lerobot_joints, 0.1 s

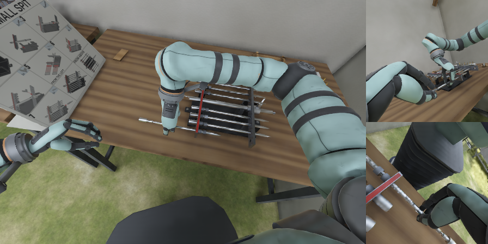R joints 79 45 -61 110 134 -106 -41, 406 -65 80, 26 -6 -96, -86 45 -26, 4, tips 12 30 104, 18 46 106, 4 47 105. L joints 15 73 -15 132 138 -34 -20, 369 135 143, -14 -75 -65, -62 57 -53, 3, tips 13 -32 105, 18 -47 105, 3 -47 105. Torso joints 184. Base. Camera 172 -19 487, 50 -18 -85, -25 -97 5
{"right_j1.pos": 79.4, "right_j2.pos": 45.1, "right_j3.pos": -60.9, "right_j4.pos": 109.8, "right_j5.pos": 134.4, "right_j6.pos": -105.9, "right_j7.pos": -41.3, "right_grip.pos": 5, "right_thumb_x.pos": 12.4, "right_thumb_y.pos": 29.8, "right_thumb_z.pos": 104.2, "right_index_x.pos": 18.3, "right_index_y.pos": 45.7, "right_index_z.pos": 106.0, "right_middle_x.pos": 3.8, "right_middle_y.pos": 46.8, "right_middle_z.pos": 105.5, "left_j1.pos": 15.1, "left_j2.pos": 72.8, "left_j3.pos": -15.2, "left_j4.pos": 131.9, "left_j5.pos": 138.1, "left_j6.pos": -34.0, "left_j7.pos": -19.9, "left_grip.pos": 4, "left_thumb_x.pos": 12.8, "left_thumb_y.pos": -31.7, "left_thumb_z.pos": 104.7, "left_index_x.pos": 17.9, "left_index_y.pos": -47.2, "left_index_z.pos": 105.4, "left_middle_x.pos": 3.4, "left_middle_y.pos": -47.5, "left_middle_z.pos": 105.1, "t1.pos": 184.4, "forward.pos": 0.0, "left.pos": 0.0, "turn_left.pos": 0.0}

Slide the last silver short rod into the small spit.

{"right_j1.pos": 77.1, "right_j2.pos": 50.9, "right_j3.pos": -59.9, "right_j4.pos": 115.4, "right_j5.pos": 135.5, "right_j6.pos": -105.5, "right_j7.pos": -41.9, "right_grip.pos": 0, "right_thumb_x.pos": 13.3, "right_thumb_y.pos": 37.5, "right_thumb_z.pos": 101.9, "right_index_x.pos": 17.6, "right_index_y.pos": 39.9, "right_index_z.pos": 104.0, "right_middle_x.pos": 3.8, "right_middle_y.pos": 44.0, "right_middle_z.pos": 104.3, "left_j1.pos": 15.1, "left_j2.pos": 72.8, "left_j3.pos": -15.1, "left_j4.pos": 131.8, "left_j5.pos": 138.1, "left_j6.pos": -34.1, "left_j7.pos": -20.0, "left_grip.pos": 4, "left_thumb_x.pos": 13.6, "left_thumb_y.pos": -31.7, "left_thumb_z.pos": 104.6, "left_index_x.pos": 18.0, "left_index_y.pos": -47.0, "left_index_z.pos": 105.3, "left_middle_x.pos": 3.3, "left_middle_y.pos": -46.8, "left_middle_z.pos": 105.5, "t1.pos": 184.5, "forward.pos": -0.1, "left.pos": 0.0, "turn_left.pos": 0.0}
